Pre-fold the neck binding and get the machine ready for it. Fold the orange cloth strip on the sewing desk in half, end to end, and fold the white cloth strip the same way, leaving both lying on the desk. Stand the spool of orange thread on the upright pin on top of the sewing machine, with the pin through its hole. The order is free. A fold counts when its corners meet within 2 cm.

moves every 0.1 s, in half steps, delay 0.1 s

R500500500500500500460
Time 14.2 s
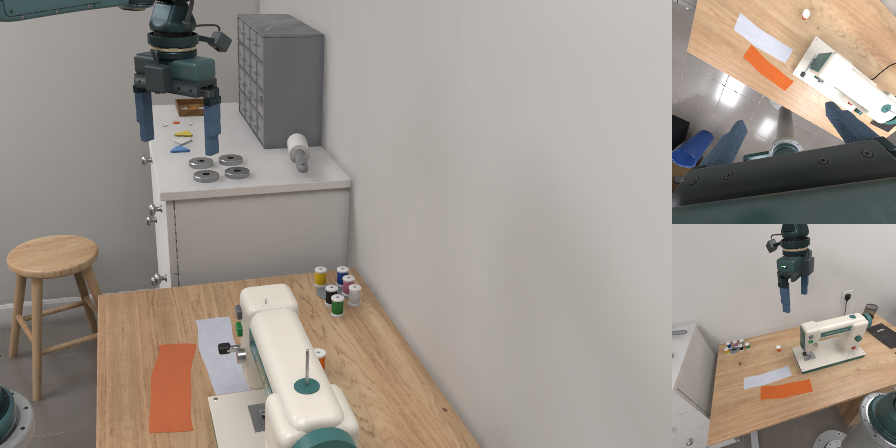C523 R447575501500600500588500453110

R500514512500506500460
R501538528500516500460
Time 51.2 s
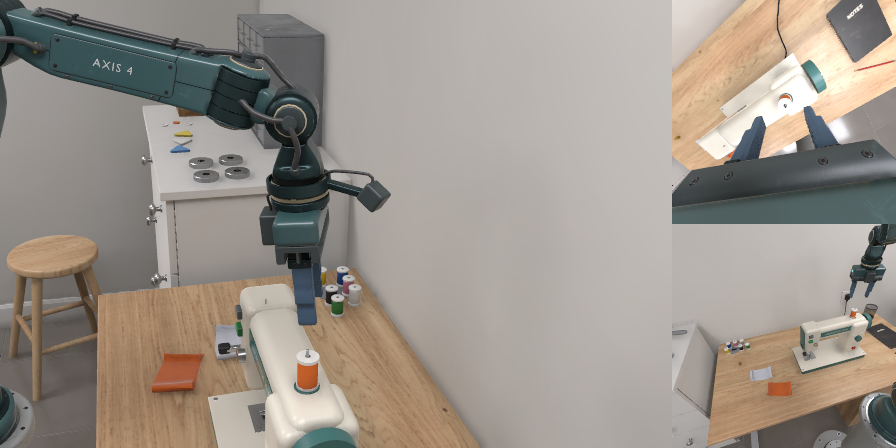C523 R498600429510599499492500400055

hold
hold
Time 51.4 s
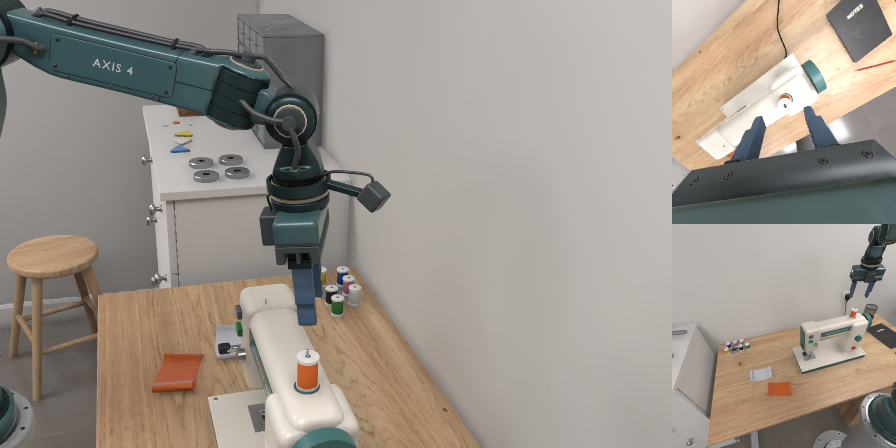C523 R498600429510599499492500400055

hold
hold
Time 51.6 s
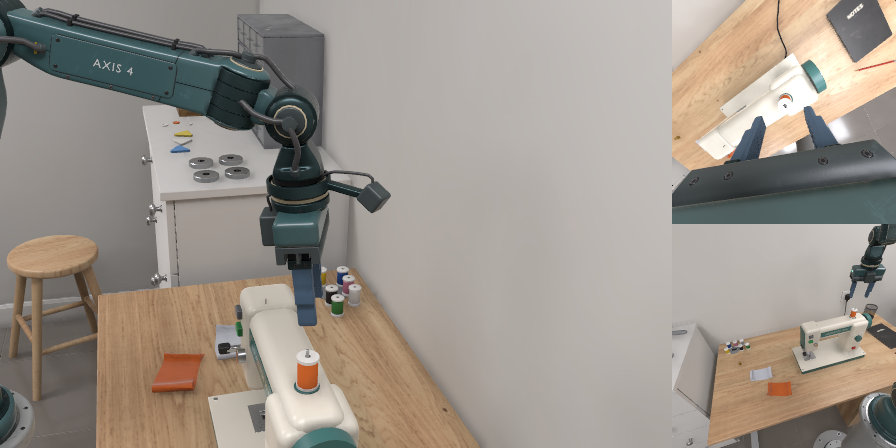C523 R498600429510599499492500400055

done
